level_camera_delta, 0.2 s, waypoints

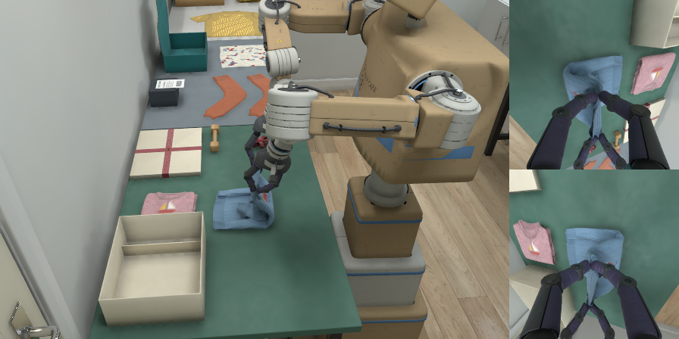R 1 767 1047, -30 94 -17, 95 31 2, 0, tips 0 -13 146, 0 4 147. L 3 766 924, -31 94 15, -95 -31 -1, 0, tips 0 15 145, 0 -2 146. Base. Camera 1694, -1 60 80, 100 1 0

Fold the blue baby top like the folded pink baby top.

R481510500500500504501t500517493i500477487 L481509500500500503499t500486494i500520488 B500500500
